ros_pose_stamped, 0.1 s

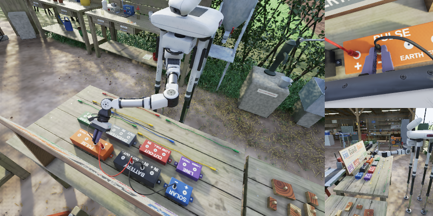R 914 -175 85, 67 0 -74, 0 -100 0, 12. Base. Camera 1208 312 854, -67 -24 -71, -42 90 9
pose: {position: {x: 0.9139, y: -0.1754, z: 0.0847}, orientation: {x: -0.932, y: 0.002, z: -0.361, w: 0.000}}
gripper: {position: 0.0116}
base: {forward: 0.0000, left: 0.0000, turn_left: 0.000}

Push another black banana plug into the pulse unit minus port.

pose: {position: {x: 0.9137, y: -0.1748, z: 0.0857}, orientation: {x: -0.934, y: 0.002, z: -0.358, w: 0.001}}
gripper: {position: 0.0266}
base: {forward: -0.0001, left: 0.0001, turn_left: 0.001}
